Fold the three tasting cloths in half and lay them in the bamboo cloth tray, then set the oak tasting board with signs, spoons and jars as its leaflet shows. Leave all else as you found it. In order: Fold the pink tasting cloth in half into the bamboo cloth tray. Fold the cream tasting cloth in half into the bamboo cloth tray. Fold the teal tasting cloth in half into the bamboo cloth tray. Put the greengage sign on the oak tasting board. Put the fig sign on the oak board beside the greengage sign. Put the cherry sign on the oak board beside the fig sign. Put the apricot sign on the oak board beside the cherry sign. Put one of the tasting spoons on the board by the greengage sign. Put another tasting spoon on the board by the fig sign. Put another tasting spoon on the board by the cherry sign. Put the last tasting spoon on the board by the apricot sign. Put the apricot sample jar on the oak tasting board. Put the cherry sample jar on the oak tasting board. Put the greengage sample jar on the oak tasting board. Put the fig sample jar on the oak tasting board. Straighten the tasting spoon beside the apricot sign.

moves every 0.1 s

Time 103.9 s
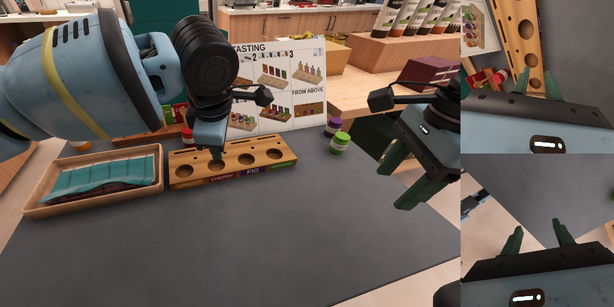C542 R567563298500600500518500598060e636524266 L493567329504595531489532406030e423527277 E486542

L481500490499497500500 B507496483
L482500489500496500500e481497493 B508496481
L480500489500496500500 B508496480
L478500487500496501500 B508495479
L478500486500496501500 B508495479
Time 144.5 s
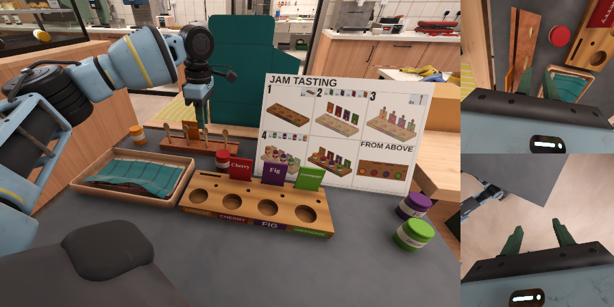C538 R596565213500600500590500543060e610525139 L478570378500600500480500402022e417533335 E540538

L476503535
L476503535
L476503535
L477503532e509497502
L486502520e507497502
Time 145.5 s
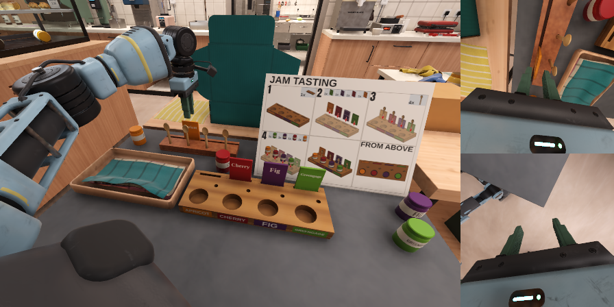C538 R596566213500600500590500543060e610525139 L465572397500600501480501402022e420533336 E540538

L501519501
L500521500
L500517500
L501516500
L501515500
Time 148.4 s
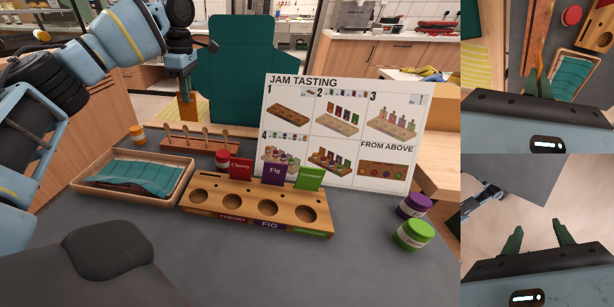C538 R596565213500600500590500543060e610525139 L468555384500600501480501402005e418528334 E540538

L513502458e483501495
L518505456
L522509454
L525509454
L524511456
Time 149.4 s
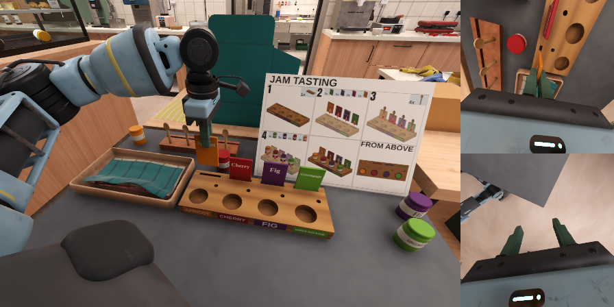C538 R596565213500600500590500543060e610525139 L485570348500600500480500402005e412532333 E540538

L502515496
L500513500
L500512500
L500507500
L500502500
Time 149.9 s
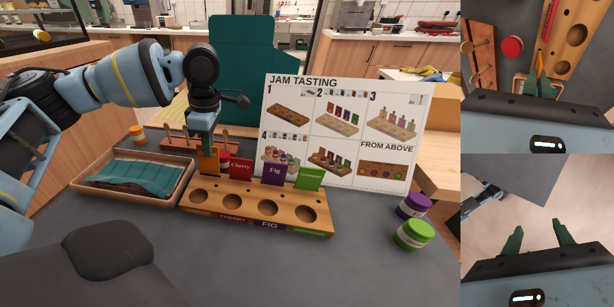C538 R596566213500600500590500543060e610525139 L486576348500600500480500402005e411535333 E540538

hold
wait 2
L500502500
L500505500
L500506500
L500505500
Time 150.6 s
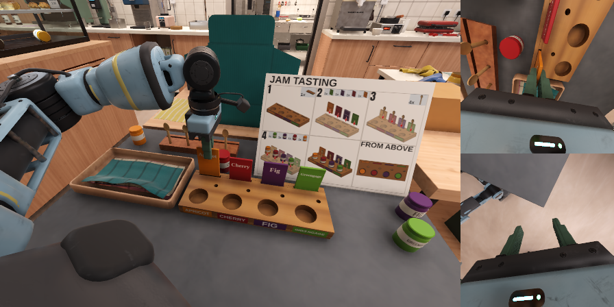C538 R596566213500600500590500543060e610525139 L486577348500600500480500402005e411535333 E540538

L500503500
hold
hold
L500503500
L500506500
L500507500
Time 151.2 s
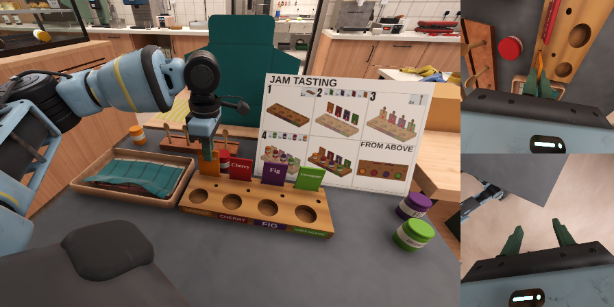C538 R596566213500600500590500543060e610525139 L486579348500600500480500402005e411536333 E540538

L500506500
L499506500
L499506500
L500504500
hold
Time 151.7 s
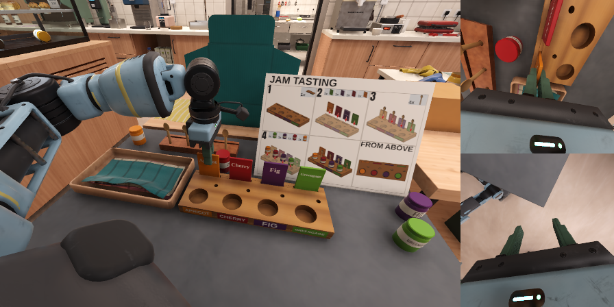C538 R596566213500600500590500543060e610525139 L486582348500600500480500402005e411537333 E540538

hold
L500499500500500500517
hold
L500499500
L500498500
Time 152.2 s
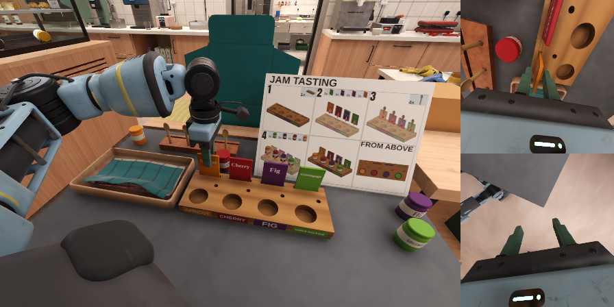C538 R596566213500600500590500543060e610525139 L486582348500600500480500402022e411537333 E540538

L500489500
L500479500
L500475500
L500477500
L501486500
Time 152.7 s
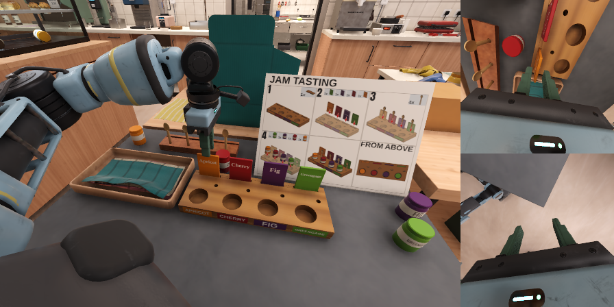C538 R596566213500600500590500543060e610525139 L486572348500600500480500402022e412534333 E540538

L501495500
hold
hold
hold
hold
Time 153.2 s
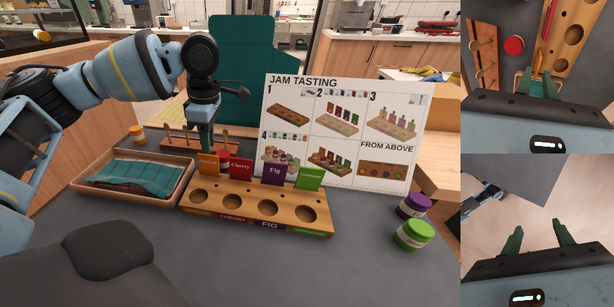C538 R596566213500600500590500543060e610525139 L486571348500600500480500402022e412534333 E540538

hold
hold
hold
hold
hold
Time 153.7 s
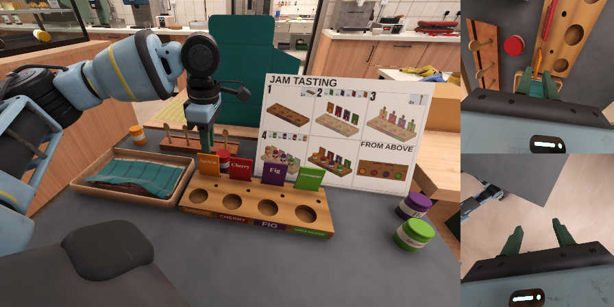C538 R596566213500600500590500543060e610525139 L486571348500600500480500402022e412534333 E540538

L503499511e506494501
L507498522e510495503
L509498526
L509500527
L509502529
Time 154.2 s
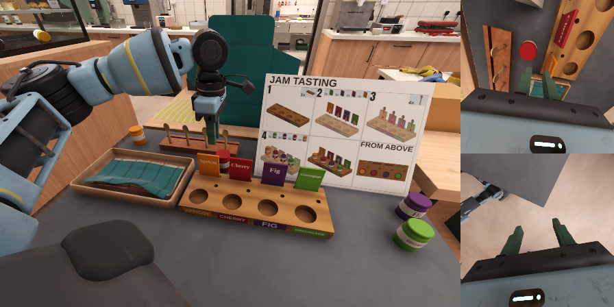C538 R596566213500600500590500543060e610525139 L489571358500600500480500402022e418533335 E540538

L510503530
L511504531
L511505532
L511506532e525498505
L511505530e525498504
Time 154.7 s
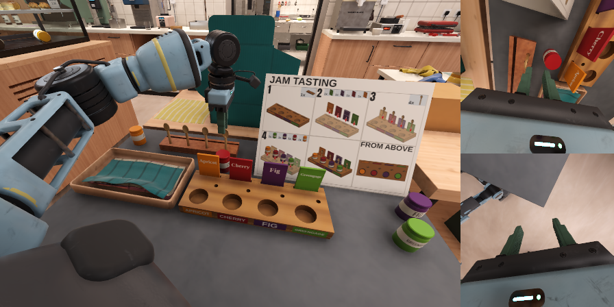C538 R596566213500600500590500543060e610525139 L495573375500600499480500402022e430533338 E540538

L507503519e516499502
L502501507e505500501
Le500499501
hold
hold
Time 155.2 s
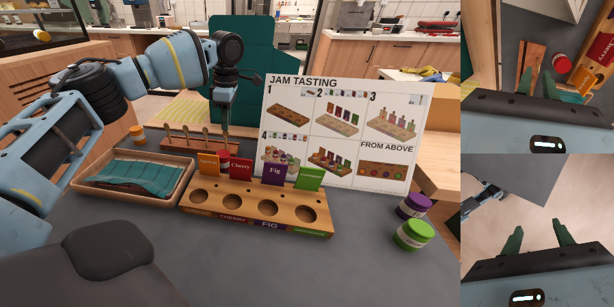C538 R596566213500600500590500543060e610525139 L497573380500600500480500402022e434533338 E540538

hold
hold
L500512499
L501522499
L501523500
L500518500
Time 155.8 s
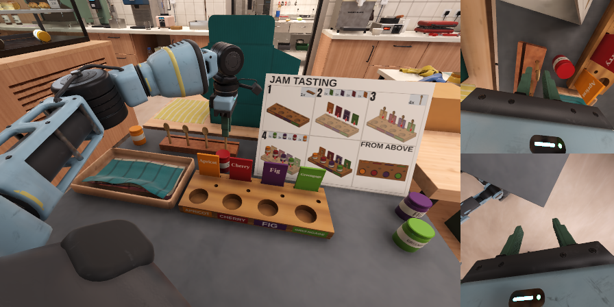C538 R596566213500600500590500543060e610525139 L497580380500600500480500402022e433536338 E540538

L500516500
L500515500
L500515500
L500514500e499501500
L500509500
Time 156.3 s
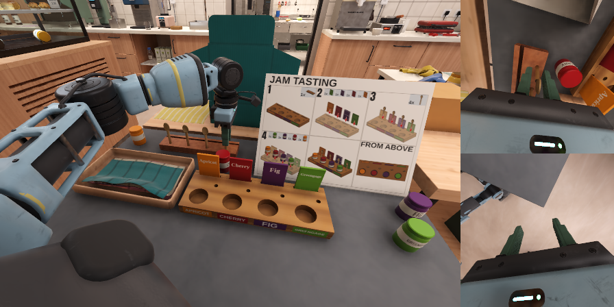C538 R596566213500600500590500543060e610525139 L497589380500600500480500402022e432539338 E540538

hold
hold
L500499500500500500494
hold
L500500500500500500494
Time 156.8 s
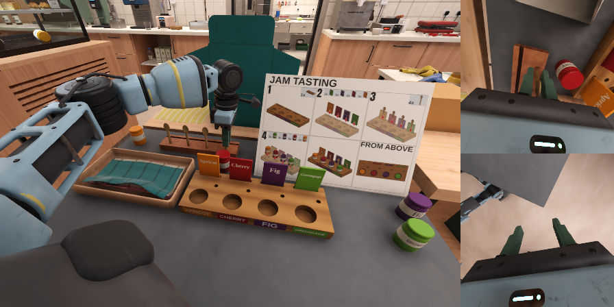C538 R596566213500600500590500543060e610525139 L497589380500600500480500402016e432539338 E540538

hold
L500500500500500500497
hold
L500500500500500500497
hold
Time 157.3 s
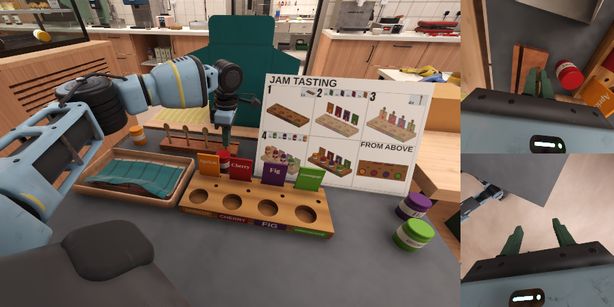C538 R596566213500600500590500543060e610525139 L497590380500600500480500402008e432539338 E540538

hold
L500494500
L500488500
L500485500
L500484500
L501477499
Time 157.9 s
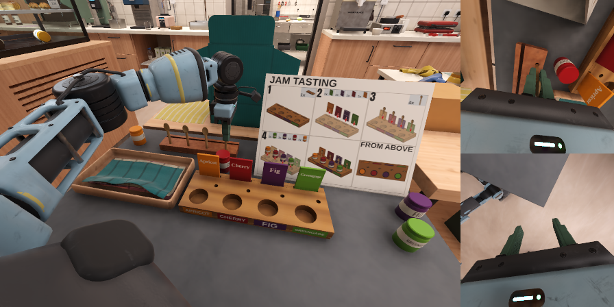C538 R596566213500600500590500543060e610525139 L497584380500600500480500402008e433537338 E540538

L502469497
L501466496
L502466495
L506472489
L510477482
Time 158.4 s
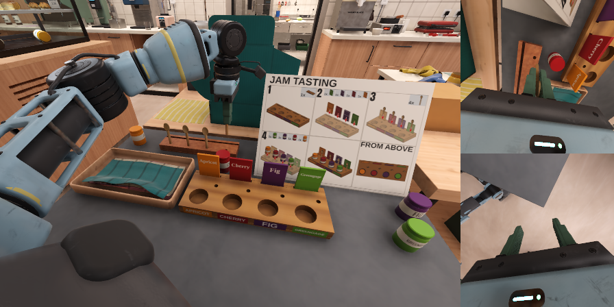C538 R596566213500600500590500543060e610525139 L499567377500600500480500402008e435530338 E540538

L513480478e504488498
L512481479
L507489487
L503496496
hold
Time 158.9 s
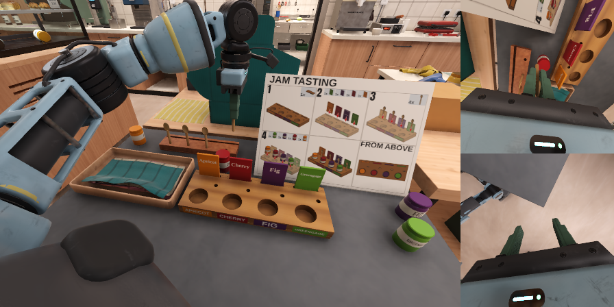C538 R596565213500600500590500543060e610525139 L503559369500600500480500402008e436526337 E540538

hold
hold
L512500486
L525500472
L530500466
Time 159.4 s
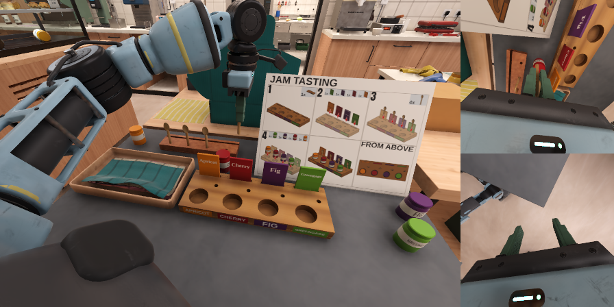C538 R596565213500600500590500543060e610525139 L508559363500600500479500402008e439526337 E540538

L530500467e519495499
L529500468e520493498
L529500468
L530500467
L530500467
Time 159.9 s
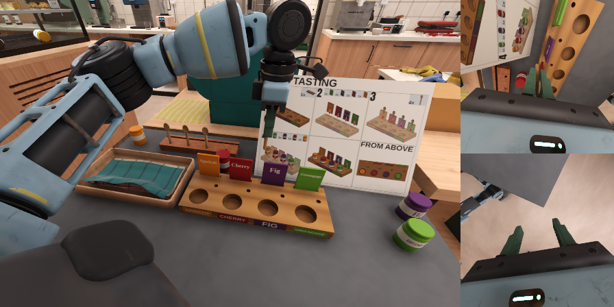C538 R596566213500600500590500543060e610525139 L524559345500600500480500402008e450524336 E540538

L530501469
L530502472e527495493
L530504476
L530505480
L531506483
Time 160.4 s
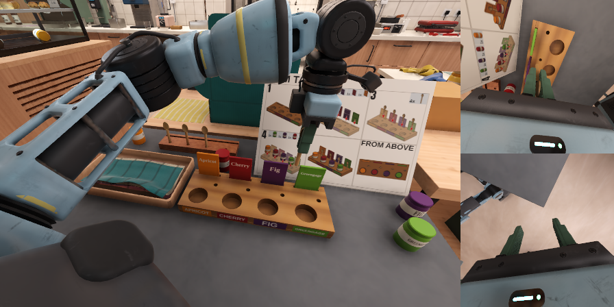C538 R596565213500600500590500543060e610525139 L540560330500600500480500402008e465522332 E540538

L531508486
L528510488
L524513490
L517517493
L510522496e508507498
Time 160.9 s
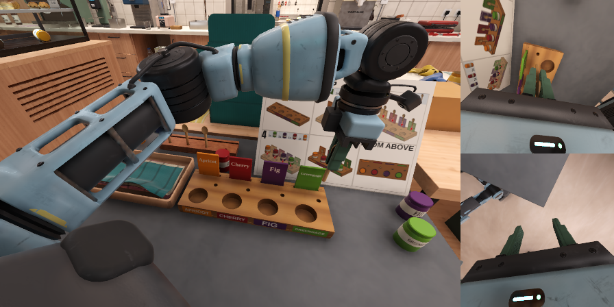C538 R596565213500600500590500543060e610525139 L554566324500600500480500402008e478525327 E540538

L504526498
L501527499
L500523500
L500516501
L499511500
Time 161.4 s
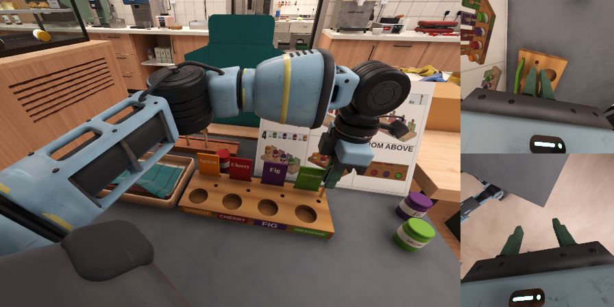C538 R596565213500600500590500543060e610525139 L556579324500600500480500402008e479531328 E540538

L499509500
hold
hold
hold
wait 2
L500502500
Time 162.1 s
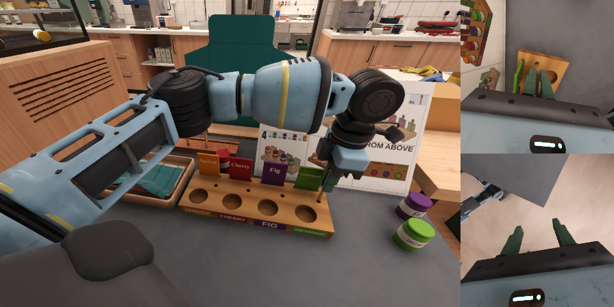C538 R596565213500600500590500543060e610525139 L555581324500600500480500402008e479533329 E540538

L501504500
L501506500
L500506500
L500504500
L500501500
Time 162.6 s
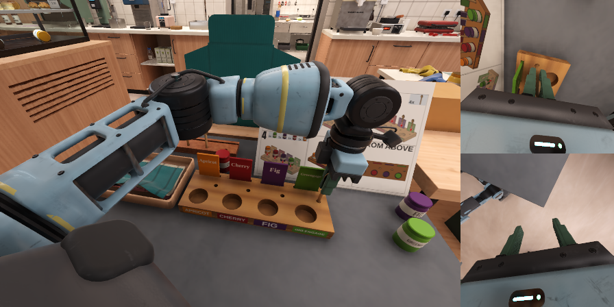C538 R596565213500600500590500543060e610525139 L556584324500600500480500402008e479534329 E540538

hold
hold
L500502500
L500505500
L500507500
L500506500
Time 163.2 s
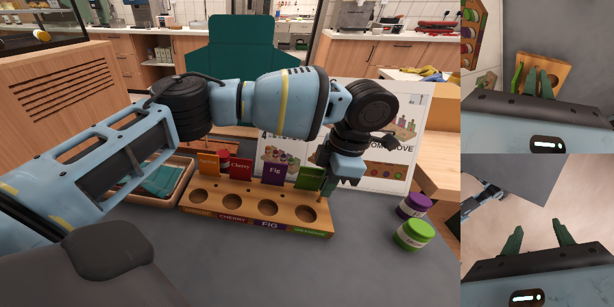C538 R596565213500600500590500543060e610525139 L556586324500600500480500402008e479535329 E540538

L500506500
L500506500
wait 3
L500502500
L500503500
hold
hold
L500502500500500500511
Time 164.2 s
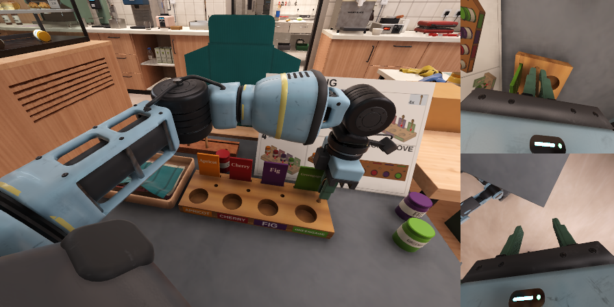C538 R596565213500600500590500543060e610525139 L556588324500600500480500402008e479536329 E540538

L500501500
L500500500
L500497500
L500488500e500490499
L500478500
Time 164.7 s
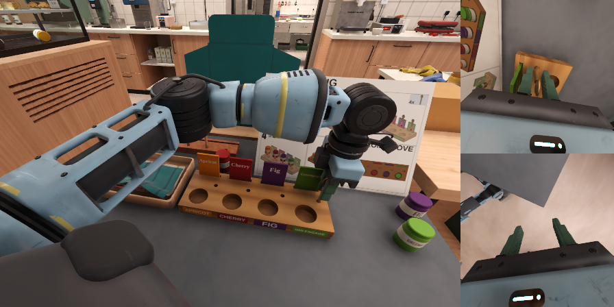C538 R596565213500600500590500543060e610525139 L556586324500600500480500402019e479535329 E540538

L500473500
L500473500
L500473500
L500476500
L500485500
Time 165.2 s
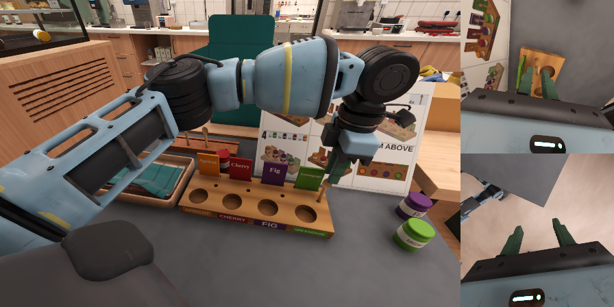C538 R596565213500600500590500543060e610525139 L556572324500600500480500402019e479528328 E540538

hold
L500500500
hold
hold
hold
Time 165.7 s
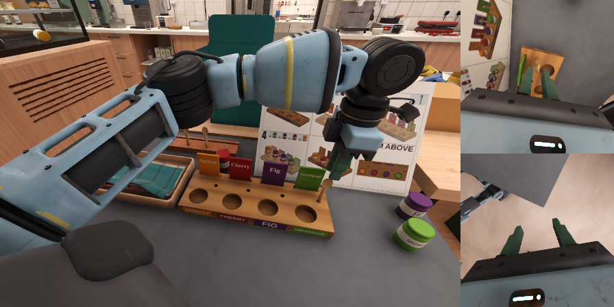C538 R596565213500600500590500543060e610525139 L556570324500600500480500402019e479527328 E540538

hold
hold
hold
L484500508
L468499516e468499515
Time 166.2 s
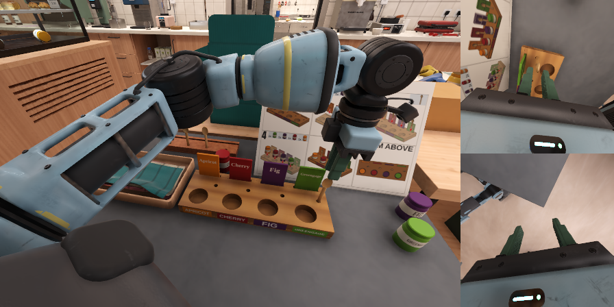C538 R596566213500600500590500543060e610525139 L553570325500600500479500402019e477528329 E540538

L460499521e461499516
L461499520e463498513
L461500519
L462497519
L461499519
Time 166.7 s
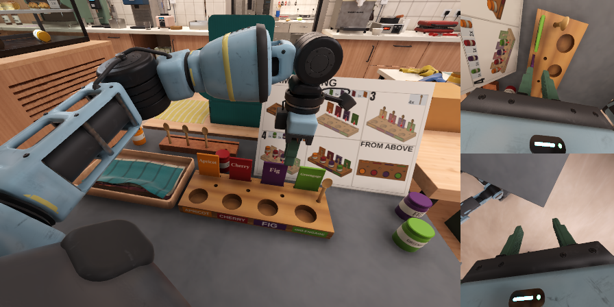C538 R596565213500600500590500543060e610525139 L532570335501600500480500402019e456528336 E540538

L461499519
L462499520
L463499520e464501501
L463500520e468501500
L465500522e471503499
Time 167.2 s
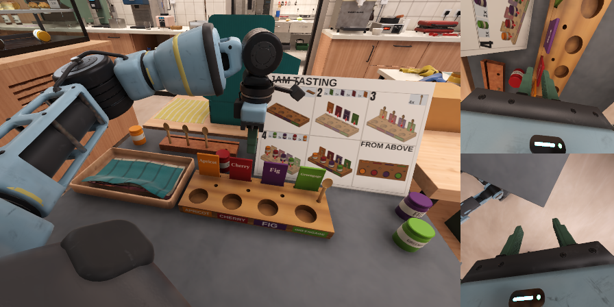C538 R596566213500600500590500543060e610525139 L511570346501600500480500402019e436530338 E540538

L469502525e474504498
L472502527500500501503e480503498
L474503529e484503498
L476504531500500500500e486503498
L477504532
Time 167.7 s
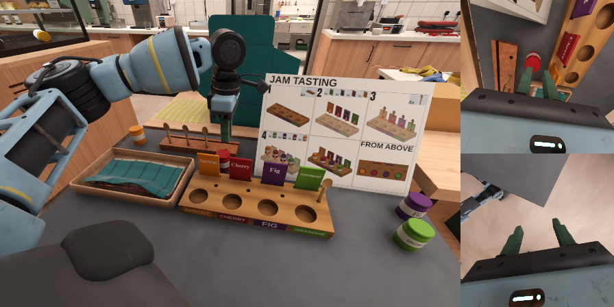C538 R596566213500600500590500543060e610525139 L496571361500600500480500402022e425532337 E540538

L477503531
L477504531
L477504531500500500503
L477504531
L479504529
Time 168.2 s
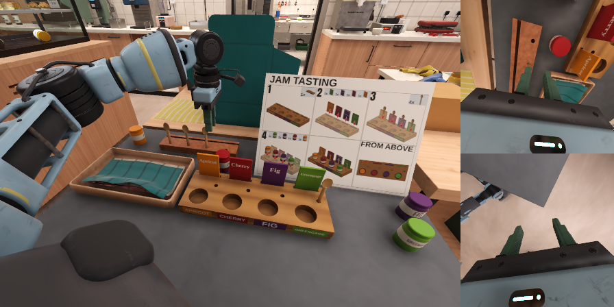C538 R596565213500600500590500543060e610525139 L484573378500600499479500402025e421534336 E540538

L487502518
hold
L500500500
L500500500
hold
hold
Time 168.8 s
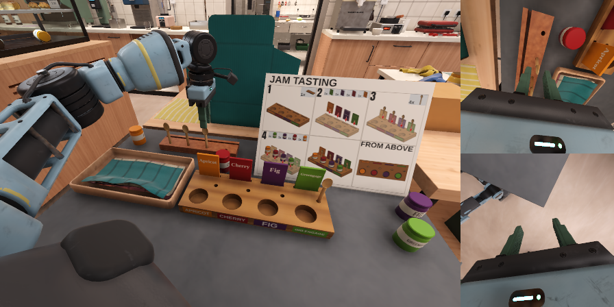C538 R596565213500600500590500543060e610525139 L480574383500600500479500402025e421534336 E540538

hold
L500511500e497500500
L499521500
L499522501
L500518501
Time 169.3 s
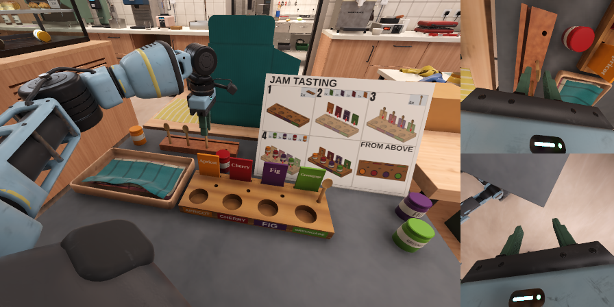C538 R596566213500600500590500543060e610525139 L480581383500600500480500402025e420536336 E540538

L500515500
L500515499
L500516499
L500514500
L500509500
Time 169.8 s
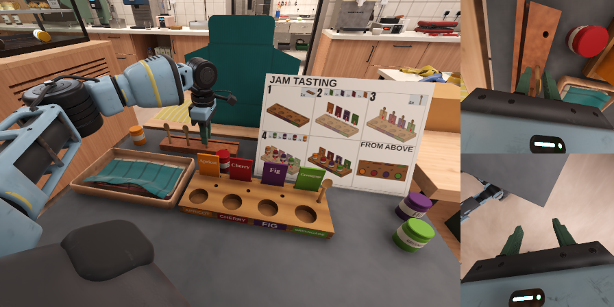C538 R596566213500600500590500543060e610525139 L480589383500600500479500402025e420539336 E540538

hold
hold
L500499500500500500494
hold
hold
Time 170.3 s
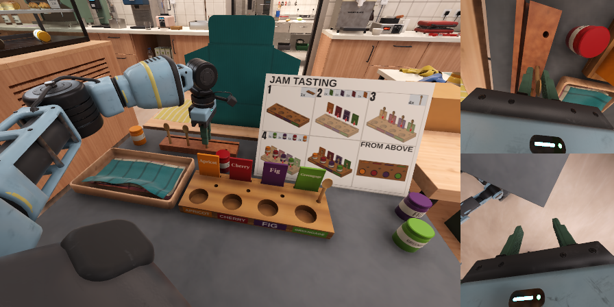C538 R596566213500600500590500543060e610525139 L480589383500600500479500402019e420540336 E540538

L500500500500500500494
hold
L500500500500500500496
hold
L500500500500500500497
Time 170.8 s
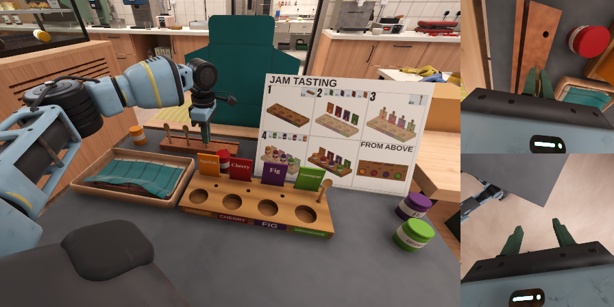C538 R596566213500600500590500543060e610525139 L480589383500600500479500402008e420540336 E540538

hold
hold
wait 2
L500494500
L500488500
L501485500
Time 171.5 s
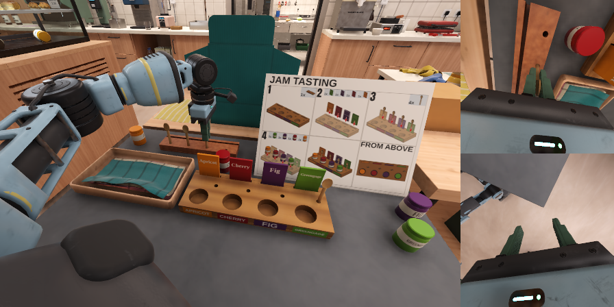C538 R596566213500600500590500543060e610525139 L480586383500600500480500402008e420539336 E540538

L500484500
L501477499
L501470497e502487500
L503467494e502485498
L504469492
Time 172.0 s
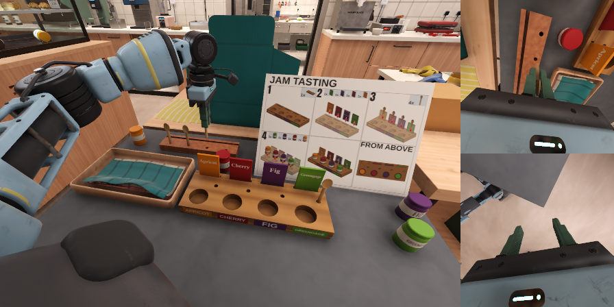C538 R596566213500600500590500543060e610525139 L481572382500600500479500402008e421533336 E540538

L507473488
L510475484
L514479479
L518484475
L522490472
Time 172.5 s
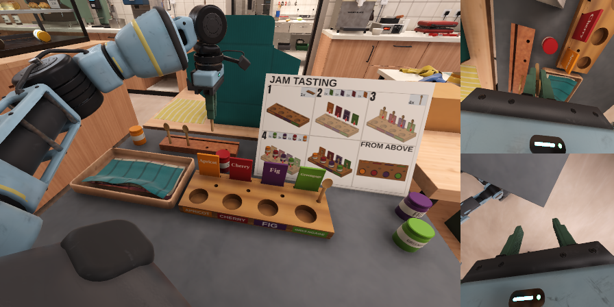C538 R596566213500600500590500543060e610525139 L488561371500600500479500402008e423529336 E540538

L525493470e508493500
L528497468
L529499466500500500500
L530501466
L530500466
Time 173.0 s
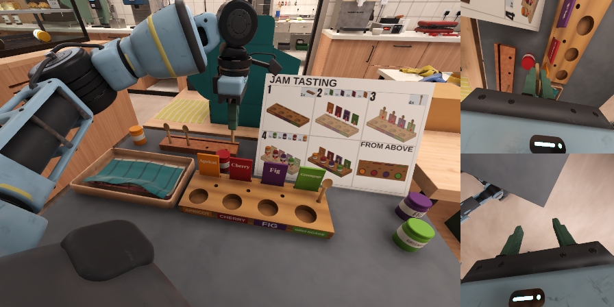C538 R596566213500600500590500543060e610525139 L503559353500600500479500402008e430527337 E540538

L530500466e523494501
L530500466e523493500
L530501468e524493499
L531503471500500500500e528496499
L532505475e530498498
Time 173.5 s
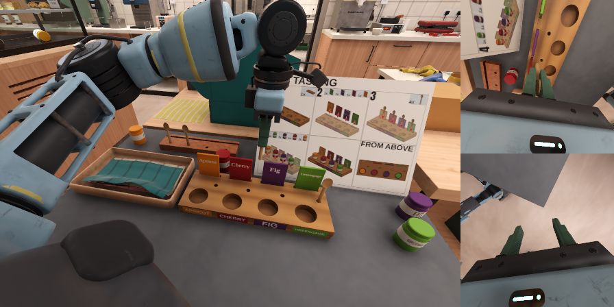C538 R596565213500600500590500543060e610525139 L520560335500600500479500402008e444524337 E540538

L533508479
L530512484
L526515488
L518520493
L511523495
